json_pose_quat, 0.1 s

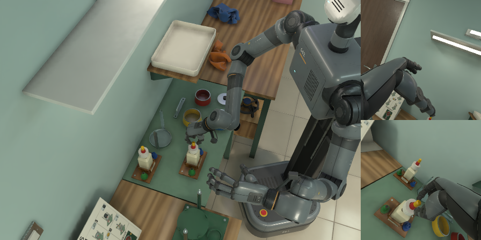R 550 -43 199, 0 0 -100, 90 -43 0, 9, tips 17 29 124, 25 64 125, 6 44 75, -13 40 66. L 525 331 608, 32 -89 -31, -91 -20 -36, 96, tips 17 13 122, 29 -106 124, 6 -107 125, -18 -107 121. Base. Camera 733 793 1564, -9 -58 -81, -98 19 -3
{"right": {"position": [0.550, -0.043, 0.199], "rotation": [0.001, -0.846, -0.532, -0.002], "gripper": 0.009, "thumb": [0.017, 0.029, 0.124], "index": [0.025, 0.064, 0.125], "middle": [0.006, 0.044, 0.075], "ring": [-0.013, 0.040, 0.066]}, "left": {"position": [0.525, 0.331, 0.608], "rotation": [0.239, 0.561, -0.584, 0.535], "gripper": 0.096, "thumb": [0.017, 0.013, 0.122], "index": [0.029, -0.106, 0.124], "middle": [0.006, -0.107, 0.125], "ring": [-0.018, -0.107, 0.121]}, "base": [0.000, 0.000, 0.000]}

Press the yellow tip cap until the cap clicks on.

{"right": {"gripper": 0.008, "ring": [-0.013, 0.040, 0.067]}}
